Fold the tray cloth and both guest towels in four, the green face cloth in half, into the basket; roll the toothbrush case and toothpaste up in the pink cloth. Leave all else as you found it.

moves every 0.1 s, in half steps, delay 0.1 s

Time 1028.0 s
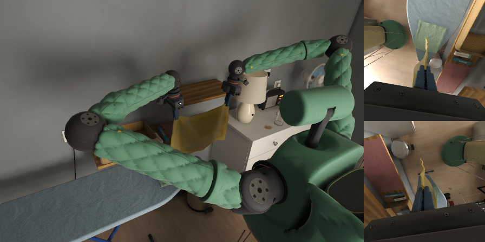C532 R570656544488599493551500414003e697567541 L499657503512599507450500587003e435599384

B500538500
B500543500
B500549500
B500552500
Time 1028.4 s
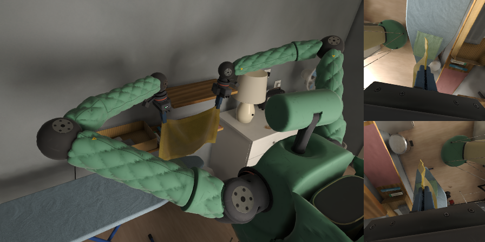C532 R556656535488599493551500414003e686567534 L485657494512599507450500587003e424599378

B500555500
B500556500
B500559501
B500558500
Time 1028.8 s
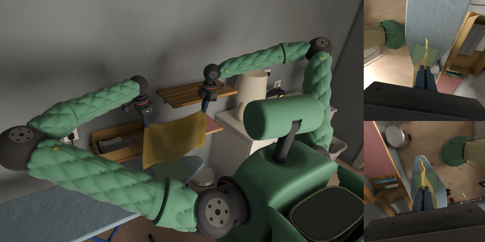C532 R535656523488599493551500414003e666567522 L464657482512599507450500587003e404599366

B500557500
B500555500
L504496498 B500551500
B500549500
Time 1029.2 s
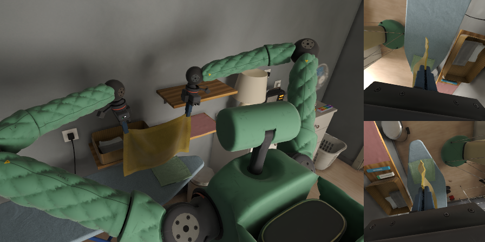C532 R513656511488599493551500414003e645567510 L442657470513599507450500587003e383599354

B500543500
B500539500
B500533500
B500527500
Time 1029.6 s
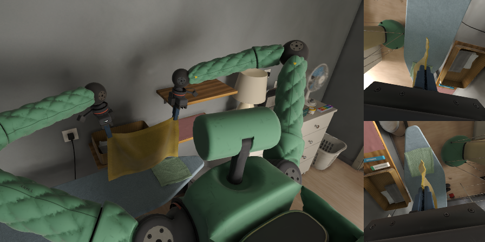C532 R498656502488599493551500414003e629567500 L427657460512599507450500587003e366599344

B500520500
B500512500
hold
hold
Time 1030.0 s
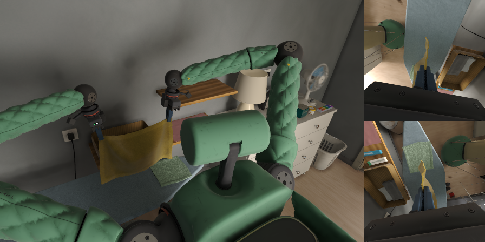C532 R491656498488599493551500414003e621568495 L420657457513599507450500587003e359599340

hold
hold
hold
hold
